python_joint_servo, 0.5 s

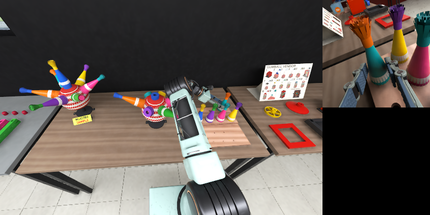R joints -8 74 -35 64 -33 62 117, 589 -347 65, -23 -86 -45, -97 25 1, 43. Torso joints 342. Base. Camera 1 129 661, 70 -5 -71, -7 -100 0
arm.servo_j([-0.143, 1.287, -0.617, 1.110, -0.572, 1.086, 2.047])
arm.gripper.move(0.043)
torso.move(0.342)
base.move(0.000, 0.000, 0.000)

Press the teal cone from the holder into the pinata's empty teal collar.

arm.servo_j([-0.192, 0.968, -0.541, 1.298, -0.630, 1.116, 1.709])
arm.gripper.move(0.041)
